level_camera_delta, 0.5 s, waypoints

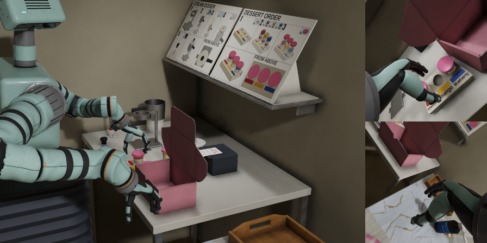R -104 630 1069, 0 100 0, 78 0 63, 64, tips 12 1 105, 18 77 105, 3 77 105. L -171 671 1592, -4 100 -2, -93 -4 -37, 62, tips 12 -2 104, 18 -76 106, 3 -76 106. Base. Camera 765, 0 33 94, 100 -1 0

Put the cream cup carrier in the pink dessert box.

R500500500500500500499t500501500i500500500m500500500 L494503494501497501499t500500500i500501500m500500500 B500500500
